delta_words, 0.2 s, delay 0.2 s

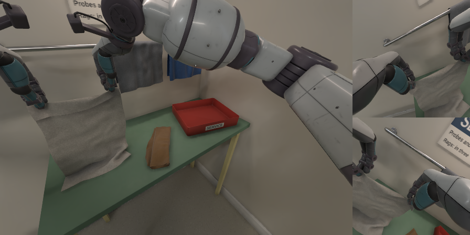R -225 154 434, -15 99 8, -66 -16 73, 0, tips 22 53 151, 30 67 153, 6 66 153. L -366 152 313, -1 98 20, 65 16 -74, 0, tips 22 -49 151, 30 -68 153, 6 -68 153. Base. Head -17 33. Camera 442, 0 54 84, 100 0 0

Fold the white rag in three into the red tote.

R right 14 up 55 away 7 tipaway 2 cw 2 tipleft 1t501505499i500495498m500499499 L right 11 up 54 away 10 tipaway 2 cw 1 tipleft 1t500494498i500504499m500501499 B500500500
